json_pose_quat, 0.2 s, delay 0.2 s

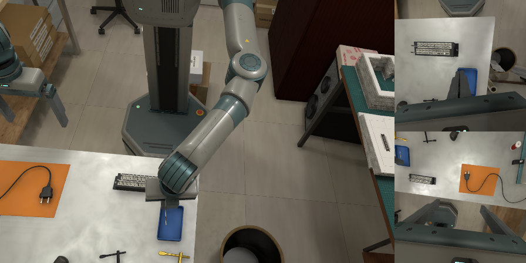R 659 -244 260, 0 0 -100, 0 -100 0, 128. L 783 102 54, -7 -13 -99, -18 98 -12, 2. Camera 1082 159 892, -56 2 -83, -7 100 7
{"right": {"position": [0.659, -0.244, 0.260], "rotation": [0.000, -1.000, 0.000, 0.001], "gripper": 0.128}, "left": {"position": [0.783, 0.102, 0.054], "rotation": [0.039, 0.089, -0.993, 0.064], "gripper": 0.002}}

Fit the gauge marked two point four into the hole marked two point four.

{"right": {"position": [0.660, -0.243, 0.260], "rotation": [0.000, -1.000, 0.000, 0.000]}, "left": {"position": [0.772, 0.080, 0.089], "rotation": [0.106, 0.200, -0.958, 0.178], "gripper": 0.004}}
